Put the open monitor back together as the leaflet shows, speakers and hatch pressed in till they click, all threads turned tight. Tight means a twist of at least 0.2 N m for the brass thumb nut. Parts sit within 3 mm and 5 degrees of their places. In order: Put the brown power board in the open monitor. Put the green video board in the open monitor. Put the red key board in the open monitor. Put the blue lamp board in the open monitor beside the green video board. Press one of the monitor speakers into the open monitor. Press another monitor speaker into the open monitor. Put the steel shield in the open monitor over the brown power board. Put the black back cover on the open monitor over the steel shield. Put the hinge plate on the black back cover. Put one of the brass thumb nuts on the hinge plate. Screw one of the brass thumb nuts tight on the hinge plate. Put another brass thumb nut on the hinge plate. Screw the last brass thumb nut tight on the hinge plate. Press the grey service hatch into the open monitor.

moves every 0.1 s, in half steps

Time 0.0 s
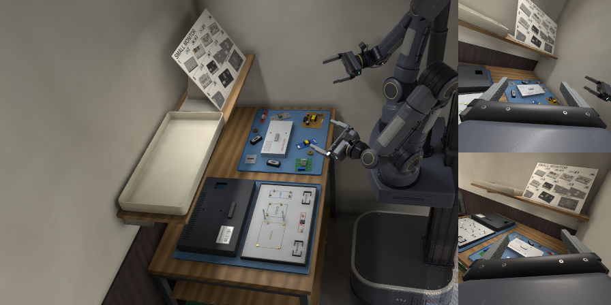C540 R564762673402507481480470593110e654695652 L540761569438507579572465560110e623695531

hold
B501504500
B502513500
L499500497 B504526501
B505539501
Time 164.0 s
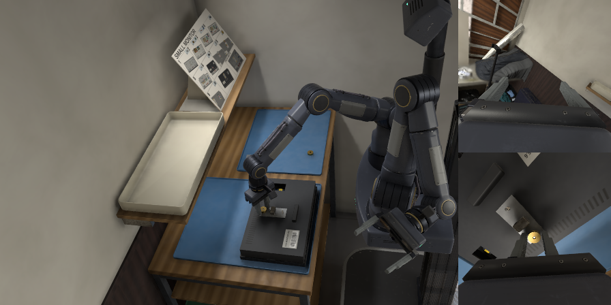C540 R477822538500600500430500429031e537721568 L550747425412507452453465581110e596680500

R504498501500382500500
R504498501500384500500
R502500501500382500500
R502500501500384500500
R502500501500382500500
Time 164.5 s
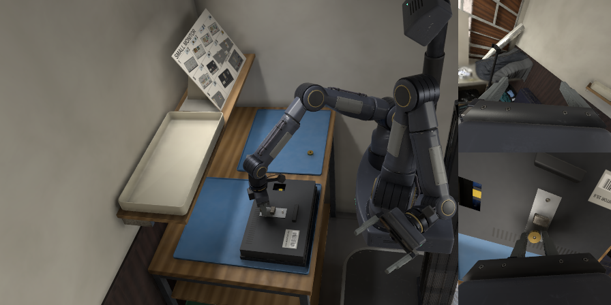C540 R478822538500600500526500403031e534723576 L550747425412507452453465581110e596680500

R502498501500384500500
R502498501500384500500
R504498501500386500500
R502498501500384500500
R502498501500384500500
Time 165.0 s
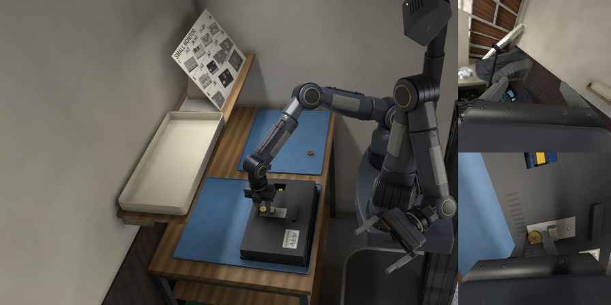C540 R478822538500600500596500472031e532727582 L550747425412507452453465581110e596680500

R502498501500384500500e490520526
R504500501500382500500
R504500501500384500500
R502498501499384502500
R502498501499384502500
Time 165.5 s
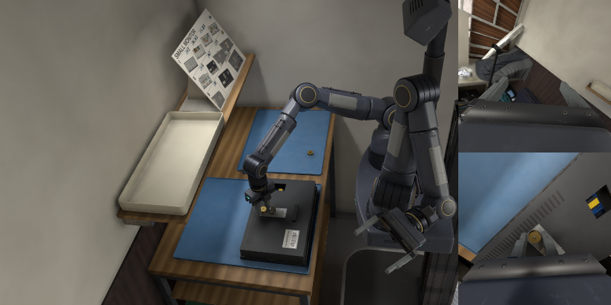C540 R478822538500600500572500569031e530731588 L550747425412507452453465581110e596679499

R502498501500384500500
R502500501500384500500
R502498501500392500484
R502498501500430500500
R502498501500482500500
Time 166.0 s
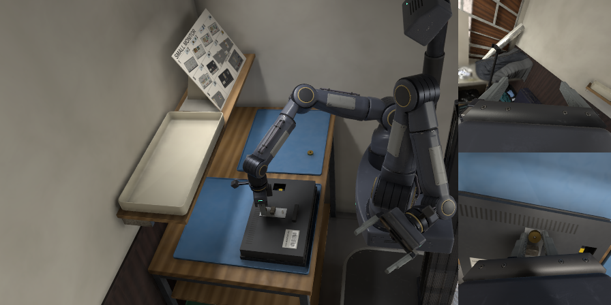C540 R478822538500600500499500600031e528735591 L550747425412507452453465581110e596679499

R502500501500542500500e502498501
R502498501499588502500
R502498501499612502500
R502498501500616500500
R502498501500620500500
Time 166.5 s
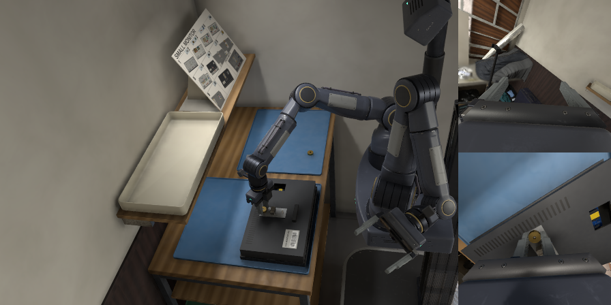C540 R478822538500600500572500570024e529732588 L550747425412507452453465581110e596679499

R502498501500616500500
R502498501500618500500e506486485
R502498501500618500500
R502498501500618500500
R502498501500616500500
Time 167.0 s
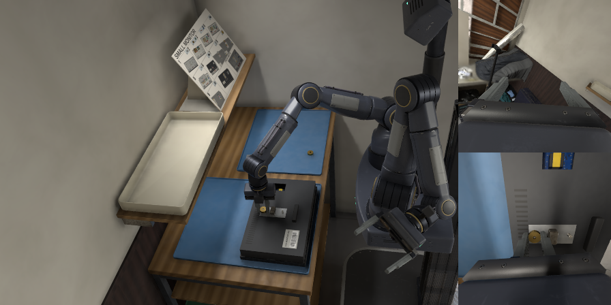C540 R478822538500600500596500472024e531728584 L550747425412507452453465581110e596679499

R502498501500618500500
R502498501500616500500
R502498501500616500500
R502498501500616500500
R502498501500618500500
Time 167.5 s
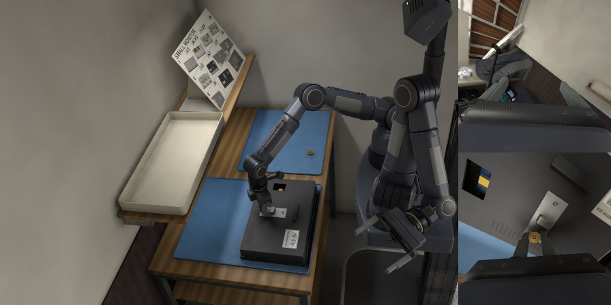C540 R478822538500600500535500406024e533724577 L550747425412507452453465581110e596679499

R502498501500618500500
R502498501500618500500e511490476
R502498501500616500500
R502498501500618500500
R502498501500618500500
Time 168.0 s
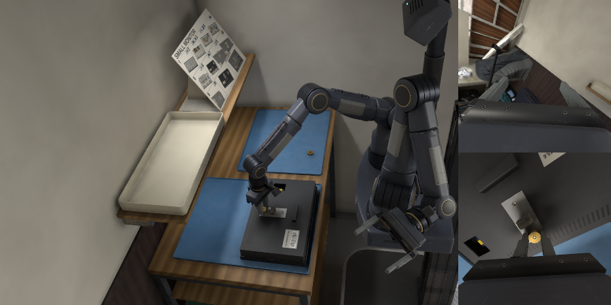C540 R478822538500600500428500430024e536721570 L550747425413507452453465581110e596680500

R502498501502618501500
R502498501502616501500
R502498501500616500500
R502498501500614500500
R502498501500616500500
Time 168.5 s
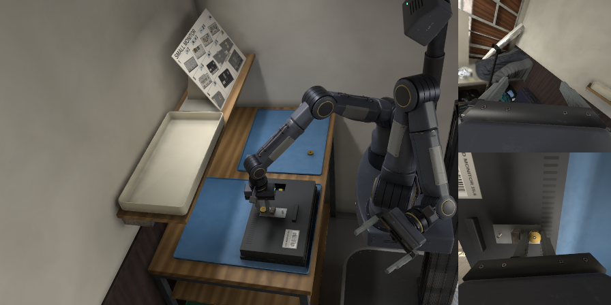C540 R478822538500600500404500526024e539720561 L550747425413507452453465581110e596680500

R502498501500616500500
R502496501500616500500e510500474
R502496501500610500500
R502496501500570500500e512502474
R502496501500528500500
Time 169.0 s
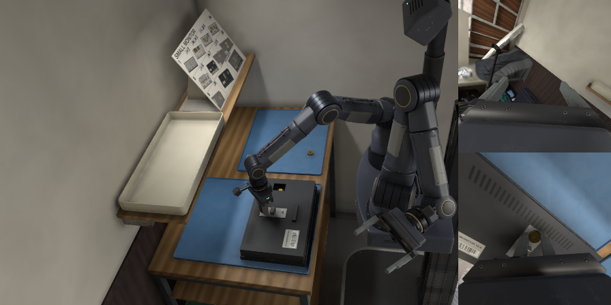C540 R478822538500600500454500589024e542721554 L550747425412507452453465581110e596679499

hold
hold
R502496501500498500510
R502496501500490500507
R502496501499452502500
R504498501500412500500
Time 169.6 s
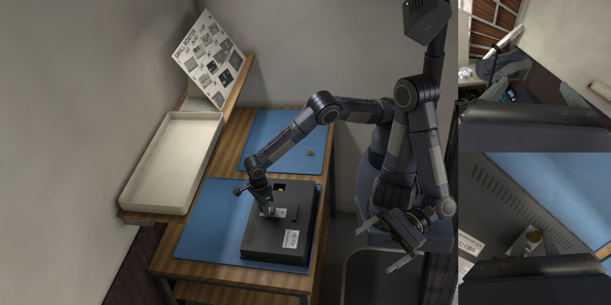C540 R477821538500600500444500583034e542721554 L550747425412507452453465581110e596679500

R503500503500388500500
R501500503500382500500
R502498501500382500500
R504498501500386500500
R504498501500384500500
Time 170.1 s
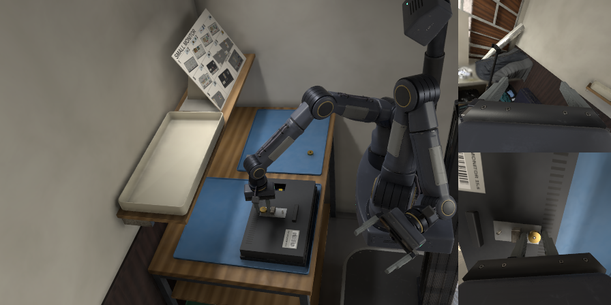C540 R478822538500600500400500496031e539720562 L550747425412507452453465581110e596679499

R504498501500384500500
R502498501500382500500
R501498503500384500500
R502498501500384500500
R502498501500384500500
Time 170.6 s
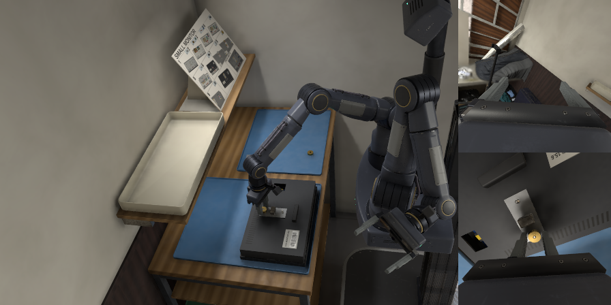C540 R477822538500600500453500412031e536721570 L550747425412507452453465581110e596679499

R504500501500384500500e488512538
R504500501500384500500
R504498501500384500500
R502498501500384500500
R502498501500384500500
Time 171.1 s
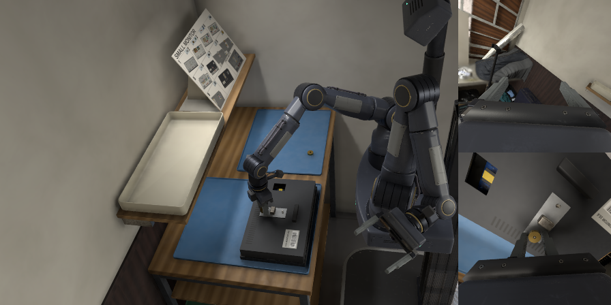C540 R478822538500600500552500415031e533724578 L550747425412507452453465581110e596680500

R502500501500384500500
R502498501500382500500
R502498501500384500500
R502498501500382500500
R502500501500386500500
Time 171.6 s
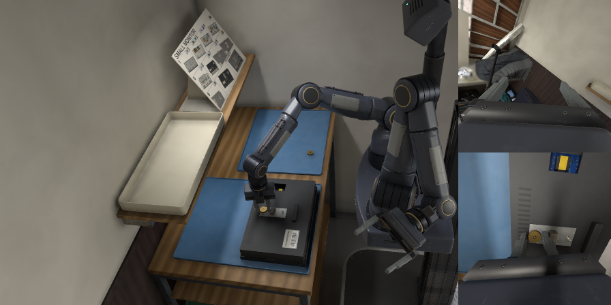C540 R478822538500600500600500502031e531728584 L550747425412507452453465581110e596680500

R502500501500384500500
R504498501500384500500
R502498501500386500500
R502498501500384500500
R502498501500384500500e492522521
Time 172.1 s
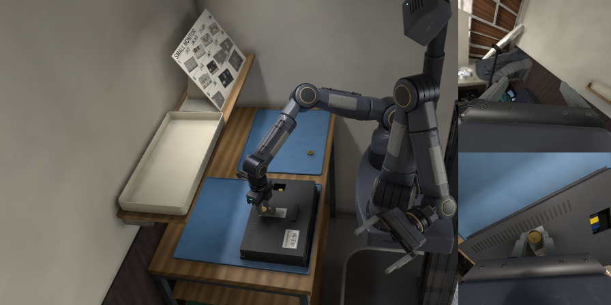C540 R478822538500600500550500587031e529733588 L550747425412507452453465581110e596680500

R502498501499390502482
R502500501499432502500
R502500501500480500500
R504498501500540500500
R502498501500586500500
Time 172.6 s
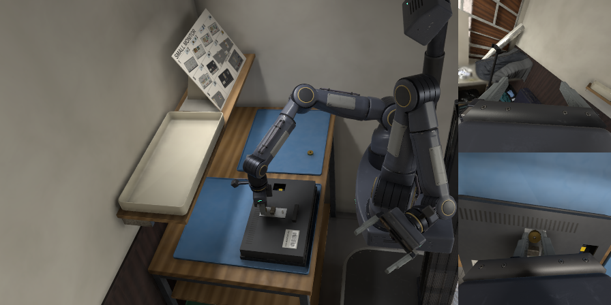C540 R478822538500600500511500599024e529735591 L550747425412507452453465581110e596679499

R502498501500610500500
R502498501500612500500
R502498501500614500500
R502498501500614500500e506486485
R502498501500614500500
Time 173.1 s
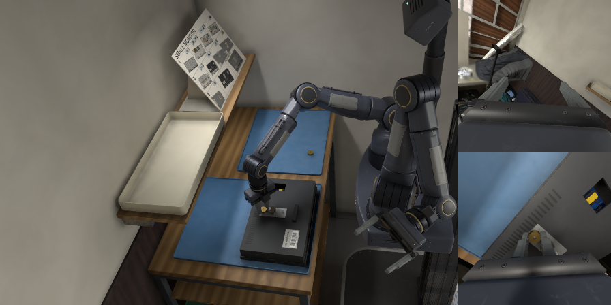C540 R478822538500600500589500546024e530730586 L550747425412507452453465581110e596679499

R502498501500614500500
R502498501500614500500
R502498501500614500500
R502498501500612500500
R502498501500612500500
